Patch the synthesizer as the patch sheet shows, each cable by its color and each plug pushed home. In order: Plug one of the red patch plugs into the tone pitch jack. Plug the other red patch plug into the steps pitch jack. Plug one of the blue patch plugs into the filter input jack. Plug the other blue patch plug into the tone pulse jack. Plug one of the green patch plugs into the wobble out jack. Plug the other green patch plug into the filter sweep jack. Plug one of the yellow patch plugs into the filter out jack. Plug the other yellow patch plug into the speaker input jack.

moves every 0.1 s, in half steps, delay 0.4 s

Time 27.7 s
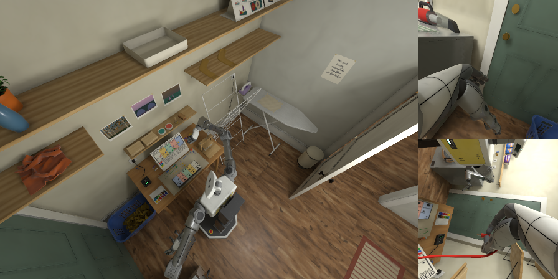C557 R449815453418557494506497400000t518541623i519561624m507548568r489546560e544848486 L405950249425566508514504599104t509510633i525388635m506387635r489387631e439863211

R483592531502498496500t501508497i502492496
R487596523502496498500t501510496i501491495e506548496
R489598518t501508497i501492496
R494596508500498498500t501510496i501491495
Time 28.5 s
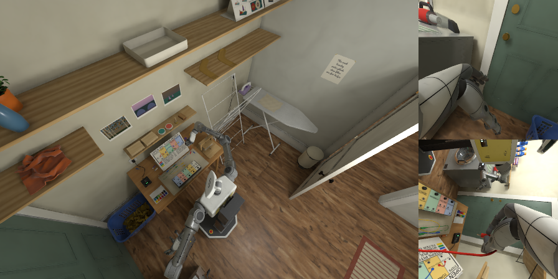C557 R439856468420560490511498401000t518541623i519561624m507548568r489546560e545872485 L405950249425566507514504599104t509510633i525388635m506387635r489387631e440863211

R491566480500498498500t501507498i501493497
R489564476t501508497
R487562469500498498500t501507497
R485560465t501507497
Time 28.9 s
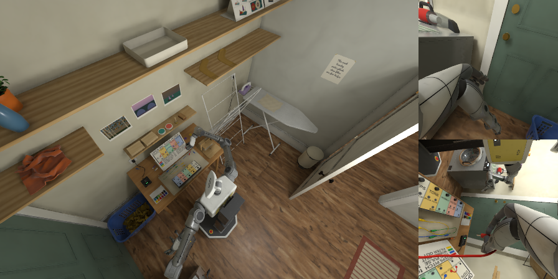C557 R438875466421561489512498401000t518541623i519561624m507548568r489546560e547882483 L405950249425566508514504599104t509510633i525388635m506387635r489387631e439863211

R486560461502498500500t501507497
R490562458502498500500
R498568454500498498500t501509497i501492496
R516576453500498498500t501507498i501493497e523540483
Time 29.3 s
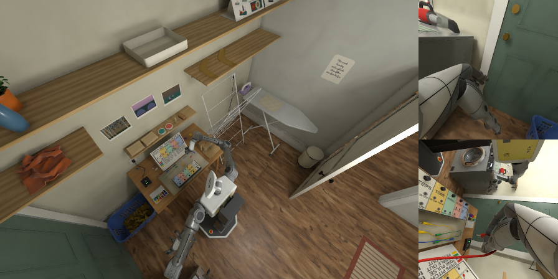C557 R435889461423562488514498401000t518541623i520561624m507548568r489546560e546890481 L405950249425566508514504599104t509510633i525388635m506387635r489387631e439863211

R532578453500498500500e539540482
R552576460500498500500t501508497
R562574465500496498500t501507497
R559568472t501507497
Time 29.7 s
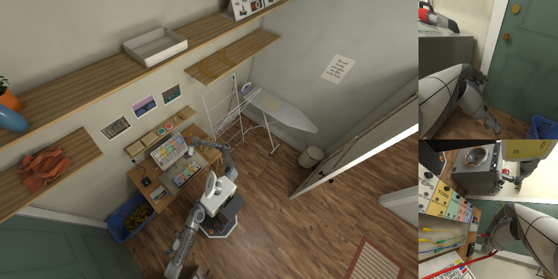C557 R433904451423563487515499401000t518541623i520561624m507548568r489546560e548898477 L405950249425566508514504599104t509510633i525388635m506387635r489387631e439863211

R551562478500498498500t501507497i500493496
R535554483t501507497
R522546489500498498500t501507497
R512534495i501493497
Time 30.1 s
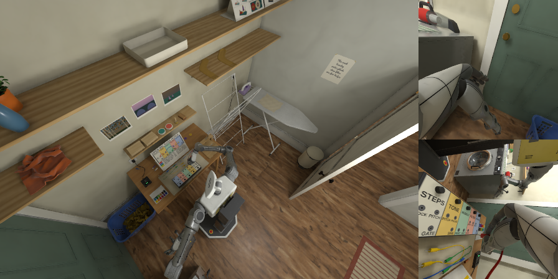C557 R443920443424563486517499401000t518541623i520560624m507548568r489546560e560907472 L405950249425566508514504599104t509510633i525388635m506387635r489387631e440863211

R506524498t501508497
R502512500
hold
hold
